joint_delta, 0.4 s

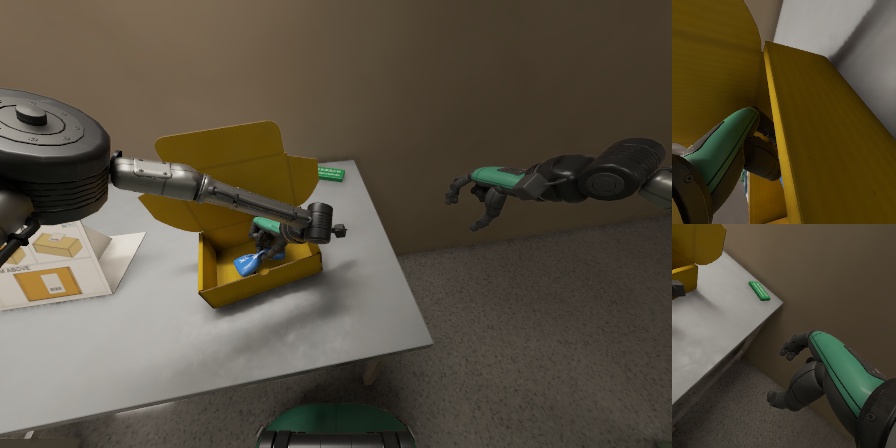R joints 35 82 -26 123 72 -51 23, 496 -271 941, 10 10 -99, 94 32 13, 60, tips 15 10 124, 23 85 126, 6 84 125, -10 40 66, -22 39 59. L joints 106 17 -128 95 63 -100 100, 490 185 811, -24 57 -78, -87 -49 -9, 7, tips 14 -27 124, 24 -49 125, 7 -48 126, -10 -43 56, -22 -42 51. Torso joints 220. Base. Head 0 38. Camera 152 0 1269, 68 0 -73, 0 -100 0

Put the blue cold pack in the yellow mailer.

Rt500500500i500500500m500501500r500500500l500500500 L497500500499498501503493t502486497i497507497m499507496r500500500l501501501 B500500500
